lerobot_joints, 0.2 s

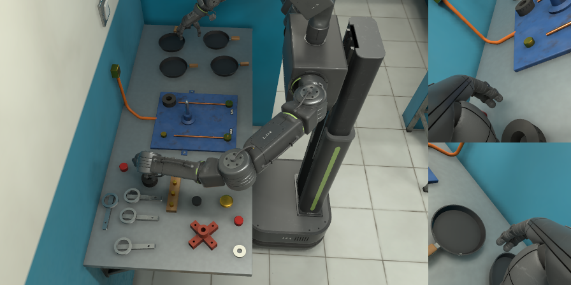R joints 107 82 -122 105 81 -38 12, 502 -394 117, 0 0 -100, 97 26 0, 68, tips 13 -1 105, 20 80 105, 5 80 105, -8 34 55, -18 33 50. L joints 79 50 -97 69 121 -47 -57, 596 271 53, 0 0 -100, -50 86 0, 73, tips 12 3 105, 20 -81 105, 5 -82 106, -8 -34 56, -18 -32 50. Torso joints 718. Base. Camera 321 1041 1279, 3 -59 -81, -100 -5 0
{"right_j1.pos": 107.4, "right_j2.pos": 82.3, "right_j3.pos": -122.0, "right_j4.pos": 105.1, "right_j5.pos": 81.0, "right_j6.pos": -38.2, "right_j7.pos": 11.8, "right_grip.pos": 84, "right_thumb_x.pos": 12.8, "right_thumb_y.pos": -0.8, "right_thumb_z.pos": 104.5, "right_index_x.pos": 19.7, "right_index_y.pos": 79.6, "right_index_z.pos": 105.4, "right_middle_x.pos": 5.1, "right_middle_y.pos": 79.6, "right_middle_z.pos": 105.2, "right_ring_x.pos": -8.2, "right_ring_y.pos": 33.8, "right_ring_z.pos": 55.4, "right_little_x.pos": -17.7, "right_little_y.pos": 32.8, "right_little_z.pos": 50.4, "left_j1.pos": 78.6, "left_j2.pos": 50.1, "left_j3.pos": -97.2, "left_j4.pos": 69.1, "left_j5.pos": 120.7, "left_j6.pos": -47.2, "left_j7.pos": -56.8, "left_grip.pos": 90, "left_thumb_x.pos": 12.3, "left_thumb_y.pos": 3.5, "left_thumb_z.pos": 104.6, "left_index_x.pos": 20.1, "left_index_y.pos": -81.5, "left_index_z.pos": 105.4, "left_middle_x.pos": 5.3, "left_middle_y.pos": -81.9, "left_middle_z.pos": 105.5, "left_ring_x.pos": -7.9, "left_ring_y.pos": -33.6, "left_ring_z.pos": 55.6, "left_little_x.pos": -17.9, "left_little_y.pos": -32.5, "left_little_z.pos": 49.6, "t1.pos": 717.6, "forward.pos": 0.0, "left.pos": 0.0, "turn_left.pos": 0.0}

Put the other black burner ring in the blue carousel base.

{"right_j1.pos": 107.4, "right_j2.pos": 82.3, "right_j3.pos": -122.0, "right_j4.pos": 105.1, "right_j5.pos": 81.0, "right_j6.pos": -38.2, "right_j7.pos": 11.8, "right_grip.pos": 84, "right_thumb_x.pos": 12.9, "right_thumb_y.pos": -1.1, "right_thumb_z.pos": 104.5, "right_index_x.pos": 19.7, "right_index_y.pos": 79.7, "right_index_z.pos": 105.3, "right_middle_x.pos": 5.2, "right_middle_y.pos": 79.3, "right_middle_z.pos": 105.2, "right_ring_x.pos": -8.2, "right_ring_y.pos": 33.8, "right_ring_z.pos": 55.1, "right_little_x.pos": -17.5, "right_little_y.pos": 32.8, "right_little_z.pos": 50.6, "left_j1.pos": 78.0, "left_j2.pos": 50.4, "left_j3.pos": -96.0, "left_j4.pos": 67.2, "left_j5.pos": 121.7, "left_j6.pos": -48.9, "left_j7.pos": -59.5, "left_grip.pos": 90, "left_thumb_x.pos": 12.4, "left_thumb_y.pos": 3.9, "left_thumb_z.pos": 104.5, "left_index_x.pos": 20.1, "left_index_y.pos": -82.3, "left_index_z.pos": 105.4, "left_middle_x.pos": 5.7, "left_middle_y.pos": -81.3, "left_middle_z.pos": 105.6, "left_ring_x.pos": -7.9, "left_ring_y.pos": -33.6, "left_ring_z.pos": 55.7, "left_little_x.pos": -17.5, "left_little_y.pos": -32.6, "left_little_z.pos": 48.8, "t1.pos": 717.6, "forward.pos": 0.0, "left.pos": 0.0, "turn_left.pos": 0.0}
